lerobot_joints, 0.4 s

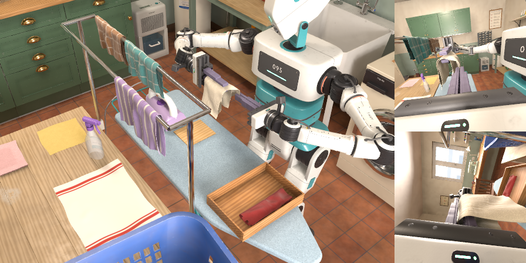R joints 67 63 -57 120 -26 35 28, 408 -33 1252, 8 100 0, 0 0 -100, 13. L joints 82 62 -80 120 -13 39 101, 366 9 1208, -9 -99 -6, -100 9 0, 2. Torso joints 398. Base. Camera 1276 843 2102, -49 -58 -66, -76 65 -1
{"right_j1.pos": 67.4, "right_j2.pos": 63.1, "right_j3.pos": -57.4, "right_j4.pos": 119.6, "right_j5.pos": -25.8, "right_j6.pos": 35.2, "right_j7.pos": 27.7, "right_grip.pos": 10, "left_j1.pos": 81.9, "left_j2.pos": 62.4, "left_j3.pos": -80.1, "left_j4.pos": 119.9, "left_j5.pos": -12.9, "left_j6.pos": 38.7, "left_j7.pos": 101.5, "left_grip.pos": 1, "t1.pos": 397.7, "forward.pos": 0.0, "left.pos": 0.0, "turn_left.pos": 0.0}

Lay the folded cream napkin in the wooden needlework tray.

{"right_j1.pos": 68.2, "right_j2.pos": 63.0, "right_j3.pos": -57.4, "right_j4.pos": 119.5, "right_j5.pos": -25.9, "right_j6.pos": 35.2, "right_j7.pos": 28.5, "right_grip.pos": 10, "left_j1.pos": 81.8, "left_j2.pos": 62.4, "left_j3.pos": -80.1, "left_j4.pos": 119.9, "left_j5.pos": -12.9, "left_j6.pos": 38.7, "left_j7.pos": 101.3, "left_grip.pos": 0, "t1.pos": 397.7, "forward.pos": -0.1, "left.pos": 0.0, "turn_left.pos": 0.0}
